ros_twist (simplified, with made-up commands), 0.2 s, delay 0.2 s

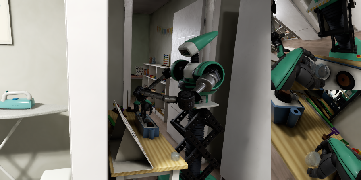R 372 -330 26, 0 0 -100, 94 35 0, 37, tips 15 10 124, 15 80 125, 6 43 74, -10 40 66, -21 39 60. L 404 43 123, -4 0 -100, 75 67 -3, 42, tips 15 -7 124, 16 -83 126, 6 -44 66, -10 -42 57, -22 -41 52. Base. Camera 826 1310 549, -24 -95 -18, -97 24 3

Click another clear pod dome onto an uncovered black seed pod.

right_twist: {linear: {x: 0.000, y: 0.000, z: 0.000}, angular: {x: 0.00, y: 0.00, z: 0.00}}
right_gripper: {position: 0.027}
right_thumb: {thumb_x: 0.000, thumb_y: 0.011, thumb_z: 0.000}
right_index: {index_x: 0.000, index_y: -0.014, index_z: 0.000}
right_middle: {middle_x: 0.000, middle_y: 0.000, middle_z: 0.000}
right_ring: {ring_x: 0.000, ring_y: 0.000, ring_z: 0.000}
right_little: {little_x: 0.000, little_y: 0.000, little_z: 0.000}
left_twist: {linear: {x: -0.017, y: 0.239, z: -0.010}, angular: {x: 0.00, y: -0.04, z: 0.26}}
left_gripper: {position: 0.053}
left_thumb: {thumb_x: 0.000, thumb_y: 0.000, thumb_z: 0.000}
left_index: {index_x: -0.005, index_y: 0.000, index_z: 0.001}
left_middle: {middle_x: 0.000, middle_y: 0.000, middle_z: 0.000}
left_ring: {ring_x: 0.000, ring_y: 0.003, ring_z: 0.012}
left_little: {little_x: 0.002, little_y: 0.008, little_z: 0.007}
cmd_vel: {linear: {x: 0.000, y: 0.000}, angular: {z: 0.00}}
